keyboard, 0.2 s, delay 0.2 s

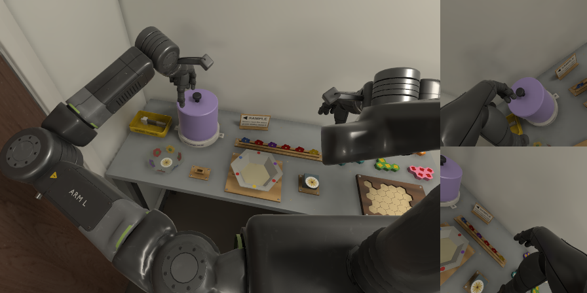R 306 463 454, 0 100 0, 0 0 100, 96, tips 15 -12 123, 21 106 124, 4 106 125, -13 107 122, -28 104 102. L -89 466 579, 0 100 0, -19 0 -98, 70, tips 15 -4 124, 23 -89 126, 6 -89 125, -10 -40 66, -22 -39 60. Base. Camera 741, 2 78 63, 100 -3 0

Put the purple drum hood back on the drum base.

esc
